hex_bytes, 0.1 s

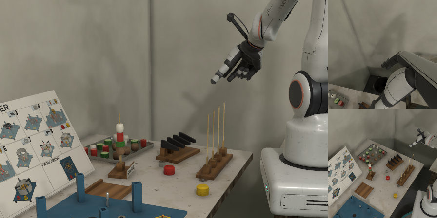R 212 239 1646, -59 77 25, 42 3 90, 136, tips 21 -15 175, 33 143 179, 9 149 178, -14 57 94, -30 55 85. Base. Camera 522, 0 21 98, 100 0 0

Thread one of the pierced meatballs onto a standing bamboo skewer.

8008008008008008000008008008008008008008008008008008008008008008008336BA800
